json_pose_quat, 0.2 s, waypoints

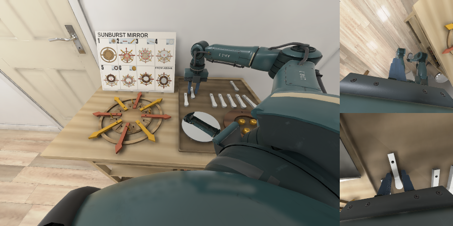R 436 -468 823, 0 1 -100, -63 -77 -1, 28. L 328 247 975, -2 -1 -100, -3 -100 1, 0. Base. Head -37 46. Camera 94 -49 1189, 56 -42 -72, -61 -80 0
{"right": {"position": [0.436, -0.468, 0.823], "rotation": [0.005, -0.941, 0.337, 0.001], "gripper": 0.028}, "left": {"position": [0.328, 0.247, 0.975], "rotation": [0.006, 1.000, -0.013, -0.008], "gripper": 0.000}, "base": [0.000, 0.000, 0.000], "head": [-0.650, 0.799]}

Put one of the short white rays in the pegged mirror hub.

{"right": {"position": [0.436, -0.468, 0.820], "rotation": [0.005, -0.942, 0.336, 0.000], "gripper": 0.000}}
